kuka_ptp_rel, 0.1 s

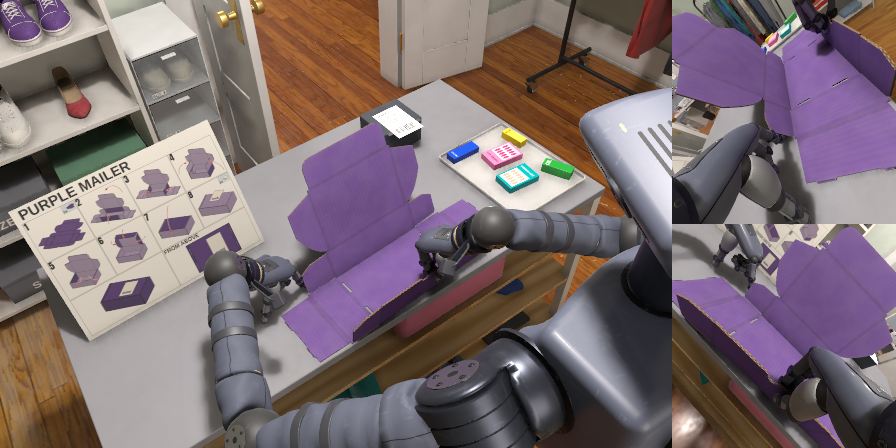R joints 36 23 -59 120 16 -91 50, 453 -20 49, 0 0 -100, 96 29 0, 0, tips 15 37 124, 21 50 126, 4 48 122, -13 47 122, -28 49 110. L joints 42 41 -38 77 81 -70 -54, 588 257 18, 4 2 -100, -39 92 0, 61, tips 15 12 123, 20 -100 126, 5 -27 85, -8 -23 82, -18 -27 78. Torso joints 737. Base. Camera -120 448 988, 62 -29 -73, -50 -86 -8

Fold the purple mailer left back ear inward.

R: PTP_REL {A1 -0.02, A2 -0.07, A3 -0.07, A4 0.02, A5 -0.10, A6 -0.07, A7 0.04}
L: PTP_REL {A1 -1.93, A2 1.64, A3 0.18, A4 4.75, A5 -1.54, A6 1.58, A7 2.35}
L: GRIP(62.4)
L: SET_index({index_x -0.1, index_y -1.6, index_z -0.3})
L: SET_middle({middle_x 0.0, middle_y -0.3, middle_z -1.2})
L: SET_ring({ring_x -0.1, ring_y -0.4, ring_z -1.2})
L: SET_little({little_x -0.1, little_y -0.4, little_z -1.2})
